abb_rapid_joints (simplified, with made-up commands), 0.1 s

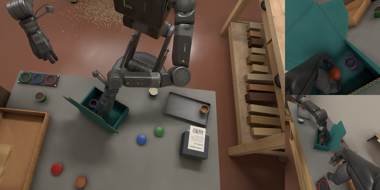R joints 79 58 -59 101 96 -75 -15, 488 -232 217, 0 0 -100, 56 83 0, 26, tips 15 26 124, 23 67 125, 6 68 125, -10 40 66, -21 39 60. L joints 61 23 -65 91 31 -77 53, 565 62 33, 0 0 -100, -99 10 0, 62, tips 15 -8 125, 24 -85 126, 6 -85 126, -10 -40 63, -21 -39 58. Torso joints 283. Base. Camera 776 341 1009, -36 -13 -92, -44 89 4
T_ROB_R: MoveAbsJ [79.3,58.0,-58.7,100.5,96.0,-74.9,-15.3], v10, fine, tool0;
T_ROB_R: g_MoveTo 26.1;
T_ROB_R: Set_thumb [15.0,26.1,124.5];
T_ROB_R: Set_index [23.4,66.9,125.3];
T_ROB_R: Set_middle [6.1,67.5,125.0];
T_ROB_R: Set_ring [-9.7,40.2,66.0];
T_ROB_R: Set_little [-20.8,38.6,59.5];
T_ROB_L: MoveAbsJ [60.9,23.2,-65.2,90.9,31.1,-77.2,53.4], v10, fine, tool0;
T_ROB_L: g_MoveTo 62.5;
T_ROB_L: Set_thumb [14.7,-7.7,124.7];
T_ROB_L: Set_index [24.0,-85.3,125.8];
T_ROB_L: Set_middle [6.3,-85.2,125.5];
T_ROB_L: Set_ring [-10.1,-40.0,62.7];
T_ROB_L: Set_little [-21.5,-39.1,58.2];
Set_torso [282.6];
Set_base [0.0,0.0,0.0];

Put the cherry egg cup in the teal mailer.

T_ROB_R: g_MoveTo 26.3;
T_ROB_R: Set_thumb [15.1,25.8,124.2];
T_ROB_R: Set_index [23.4,67.0,125.3];
T_ROB_R: Set_middle [6.1,67.7,125.1];
T_ROB_R: Set_ring [-9.8,40.6,66.0];
T_ROB_R: Set_little [-20.5,38.6,59.5];
T_ROB_L: g_MoveTo 62.6;
T_ROB_L: Set_thumb [14.9,-7.3,124.7];
T_ROB_L: Set_index [23.9,-85.5,125.8];
T_ROB_L: Set_middle [6.3,-85.4,125.6];
T_ROB_L: Set_ring [-10.1,-40.0,65.1];
T_ROB_L: Set_little [-21.1,-39.1,59.0];
Set_base [0.0,-0.1,0.0];
